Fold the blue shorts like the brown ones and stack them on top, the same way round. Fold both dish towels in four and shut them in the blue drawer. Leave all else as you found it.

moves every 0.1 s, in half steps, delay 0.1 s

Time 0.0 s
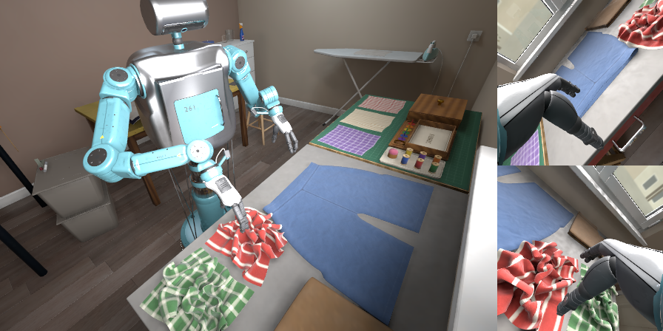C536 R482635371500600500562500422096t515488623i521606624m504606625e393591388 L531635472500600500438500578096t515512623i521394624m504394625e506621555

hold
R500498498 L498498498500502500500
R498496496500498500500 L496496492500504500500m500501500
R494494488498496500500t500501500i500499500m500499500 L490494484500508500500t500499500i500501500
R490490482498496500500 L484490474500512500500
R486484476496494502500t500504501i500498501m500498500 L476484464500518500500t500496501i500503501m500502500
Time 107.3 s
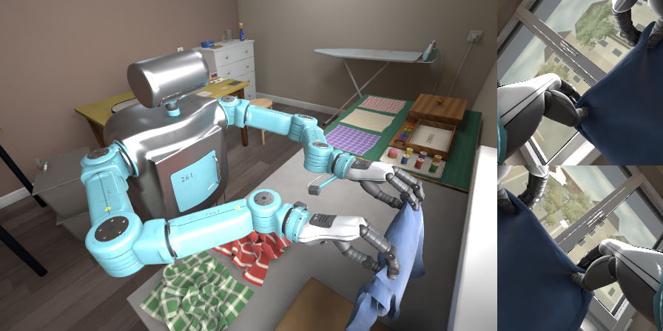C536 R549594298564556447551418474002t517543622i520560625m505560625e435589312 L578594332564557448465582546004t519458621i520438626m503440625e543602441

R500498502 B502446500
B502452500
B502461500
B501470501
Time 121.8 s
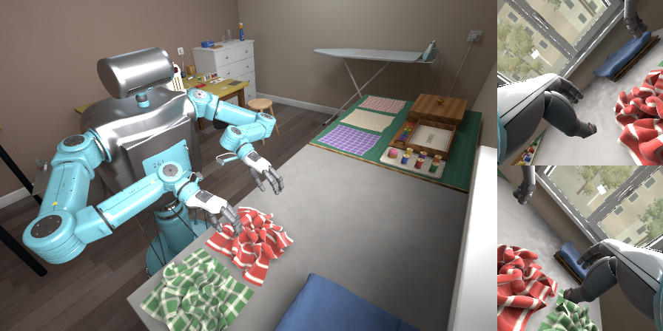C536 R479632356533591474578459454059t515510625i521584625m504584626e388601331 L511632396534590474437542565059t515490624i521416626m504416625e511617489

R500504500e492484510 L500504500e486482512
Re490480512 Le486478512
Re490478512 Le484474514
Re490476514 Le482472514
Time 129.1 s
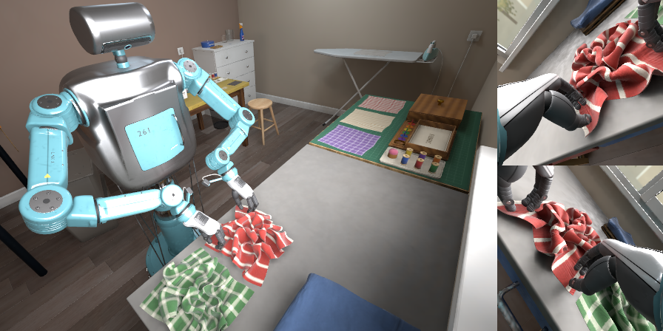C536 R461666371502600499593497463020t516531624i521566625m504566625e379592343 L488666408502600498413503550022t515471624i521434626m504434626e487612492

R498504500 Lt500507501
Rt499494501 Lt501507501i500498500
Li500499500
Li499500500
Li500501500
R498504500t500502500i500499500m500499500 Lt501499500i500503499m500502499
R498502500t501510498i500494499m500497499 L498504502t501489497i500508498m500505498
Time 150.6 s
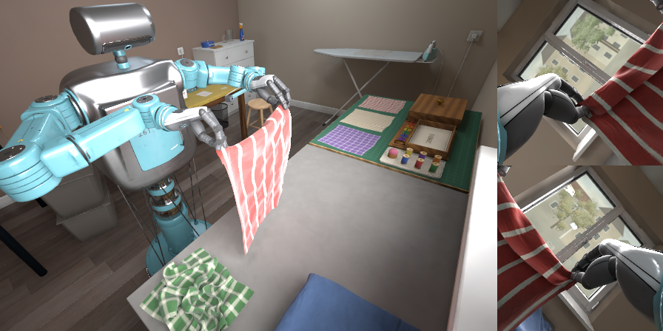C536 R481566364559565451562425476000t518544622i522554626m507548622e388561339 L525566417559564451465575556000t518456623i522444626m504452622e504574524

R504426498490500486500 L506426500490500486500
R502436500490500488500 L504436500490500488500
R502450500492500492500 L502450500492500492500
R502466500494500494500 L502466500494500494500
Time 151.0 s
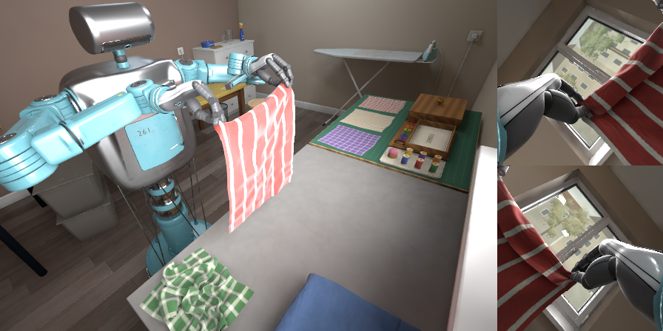C536 R482551364564555447555419481000t518544623i522554626m507548622e389555339 L526551417564555447472582550000t518456623i522444626m504452622e505570522

R502478500t503534479 L500478500
R500488500
R500496500500500498500 L500498500
hold
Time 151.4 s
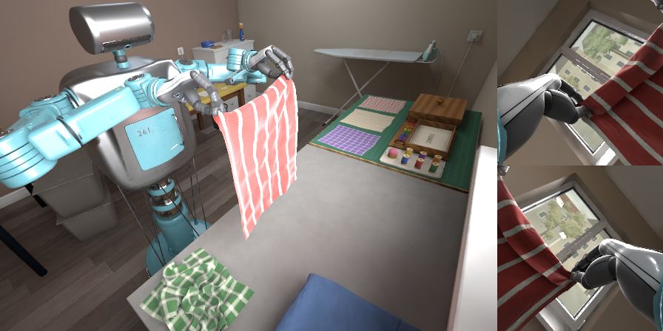C536 R483547364565553446553417483000t518544623i522554626m507548622e389553339 L526547417565553446474583549000t518456623i522444626m504452622e506569521

R500502500
hold
hold
L500500502
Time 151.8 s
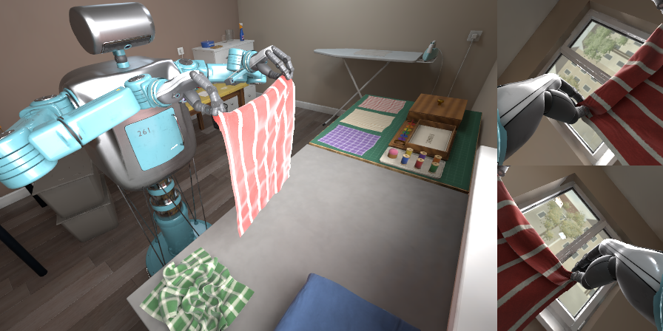C536 R483547364566553446553417483000t518544623i522554626m507548622e389553339 L526547417565553446473583549000t518456623i522444626m504452622e506569521

hold
hold
hold
hold
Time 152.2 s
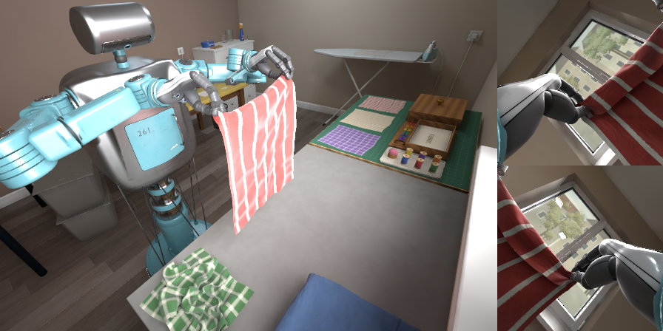C536 R483547364566553446553417483000t518544623i522554626m507548622e389553339 L526547417565553446473583549000t518456623i522444626m504452622e506569521

hold
hold
hold
hold
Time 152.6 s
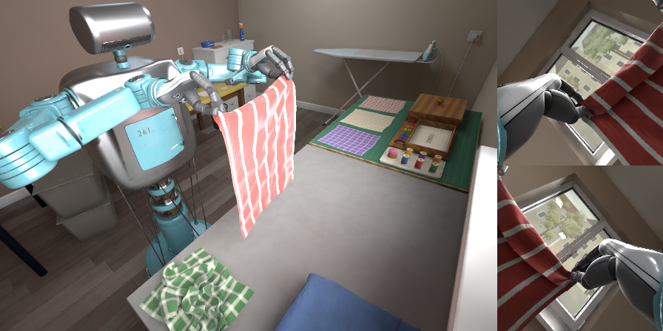C536 R483547364566553446553417483000t518544623i522554626m507548622e389553339 L526547417565553446473583549000t518456623i522444626m504452622e506569521

hold
hold
hold
hold
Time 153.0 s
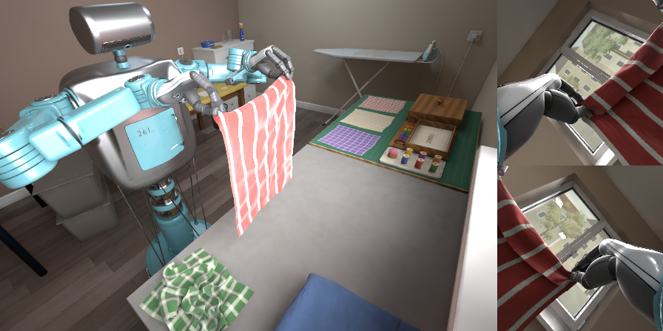C536 R483547364566553446553417483000t518544623i522554626m507548622e389553339 L526547417565553446473583549000t518456623i522444626m504452622e506569521

hold
hold
hold
hold
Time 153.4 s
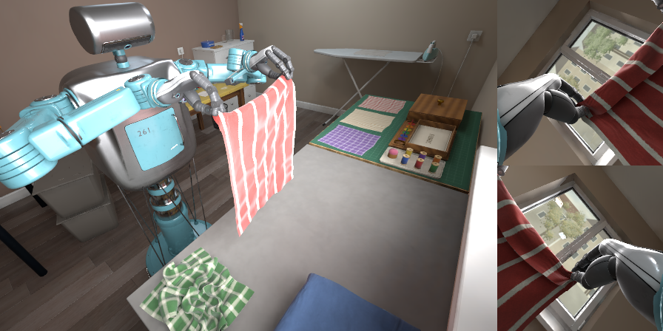C536 R483547364566553446553417483000t518544623i522554626m507548622e389553339 L526547417565553446473583549000t518456623i522444626m504452622e506569521

hold
hold
hold
hold
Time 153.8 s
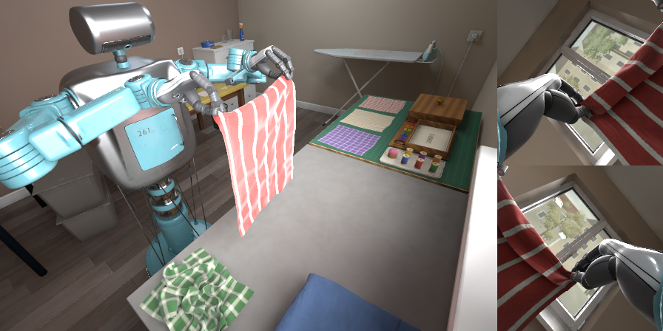C536 R483547364566553446553417483000t518544623i522554626m507548622e389553339 L526547417565553446473583549000t518456623i522444626m504452622e506569521

hold
B500503500
B501510500
B502521500
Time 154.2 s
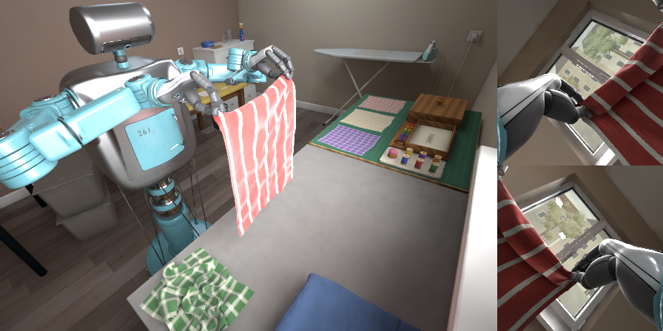C536 R483547364566553446553417483000t518544623i522554626m507548622e390553340 L527547417565553446474583549000t518456623i522444626m504452622e506569522

B502531500
B502540500
B503548500
B504555499
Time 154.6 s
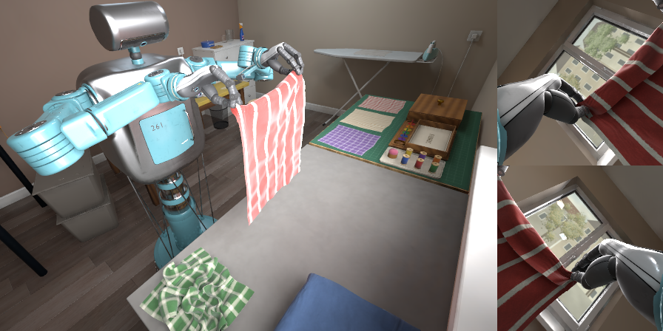C536 R493547375566553446553417483000t518544623i522554626m507548622e398553349 L537547428565553446473583549000t518456623i522444626m504452622e515569531

B504560499
B505564500
B505566500
B504566499
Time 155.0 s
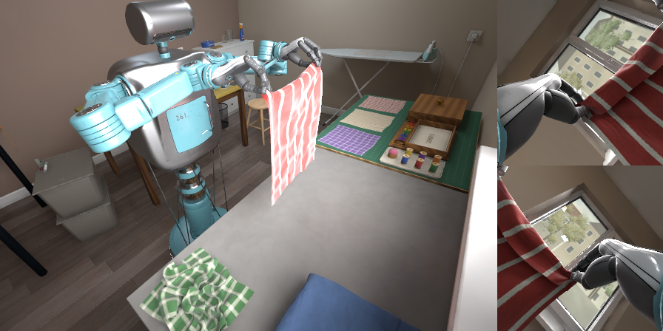C536 R512547395566553446553417483000t518544623i522554626m507548622e416553368 L556547448565553446473583549000t518456623i522444626m504452622e533569550

B504565499
B504562500
B504557500
B504551500
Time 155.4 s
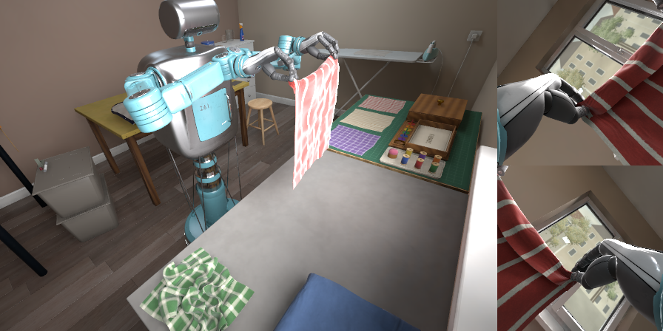C536 R531547416565553446553417483000t518544623i522554626m507548622e436553389 L575547469565553445473583549000t518456623i522444626m504452622e553569571

B503544500
B502536500
B502526500
B501516500
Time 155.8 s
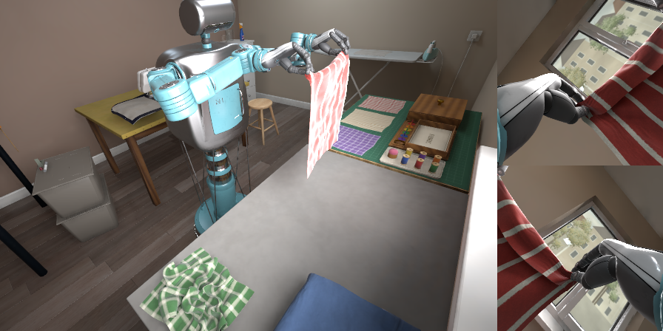C536 R544547429565553446553417483000t518544623i522554626m507548622e449553404 L588547482565553445473583549000t518456623i522444626m504452622e566569585

hold
hold
hold
hold
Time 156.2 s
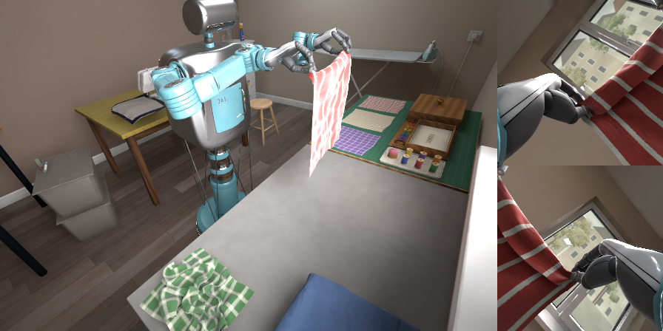C536 R545547430565553446553417483000t518544623i522554626m507548622e452553407 L589547484565553445474583549000t518456623i522444626m504452622e569569588

hold
hold
hold
hold
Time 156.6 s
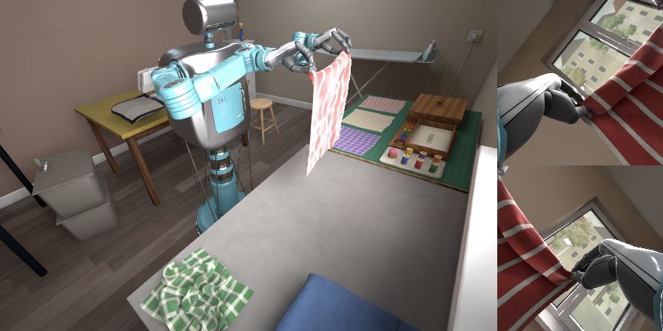C536 R545547431565553446553417483000t518544623i522554626m507548622e452553406 L589547484565553445474583549000t518456623i522444626m504452622e569569588

hold
hold
hold
hold
hold
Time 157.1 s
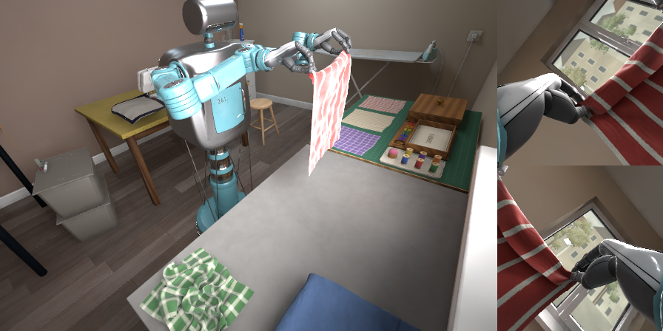C536 R545547431565553446553417483000t518544623i522554626m507548622e452553407 L589547484565553445474583549000t518456623i522444626m504452622e569569588

hold
hold
hold
R498502502502500502500 L498504502502500502500
R496504506504500504500 L496506506504500504500
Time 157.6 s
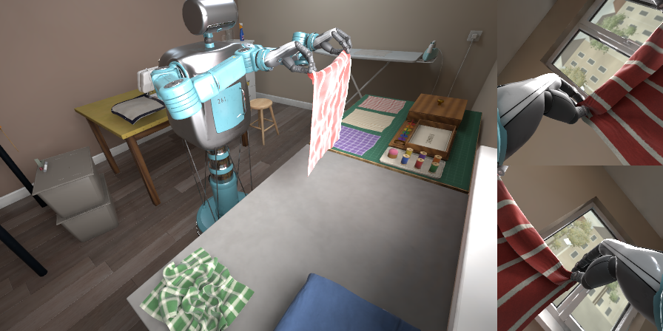C536 R545547431565553446553417482000t518544623i522554626m507548622e452553407 L589547484565553446473583549000t518456623i522444626m504452622e569569588

R492508510506500506500 L490512510506500506500
R486512514508500510500 L486518514508500510500
R482518518512500516500 L482526518512500516500
R478520522514500518500 L478532524516500518500
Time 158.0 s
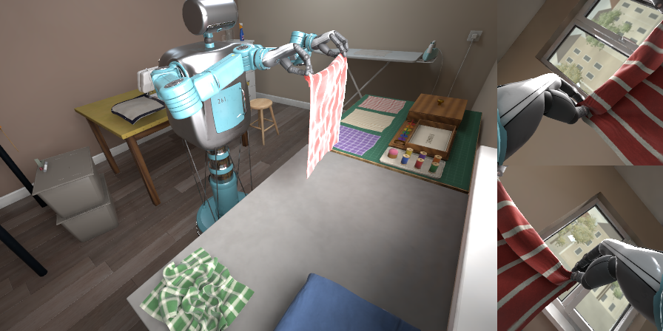C536 R543549433562560449558421478000t518544622i522554626m507548622e452553407 L587551486562560448468579553000t518456623i522444626m504452622e569568590

R476526526516500520500 L476534526518500520500
R476528526516500520500 L476536524518500520500
R476530522516500520500e506494504 L476536524516498520500
R476530522518500522500 L474536524516498520500
